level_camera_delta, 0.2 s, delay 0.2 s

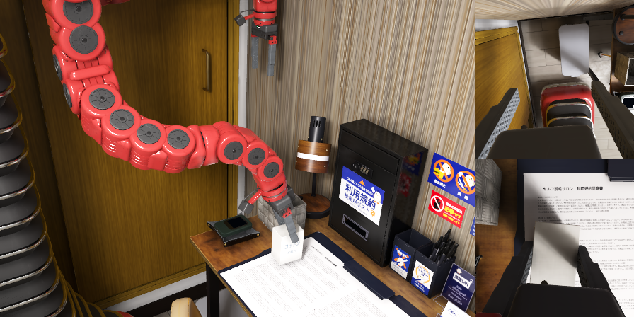R 135 714 973, 31 94 15, 44 1 -90, 45. L 81 425 1429, 0 100 0, 50 0 -87, 80. Camera 810, 0 46 89, 100 -1 0

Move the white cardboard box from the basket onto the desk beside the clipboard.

R498515500499500500498 L500500500
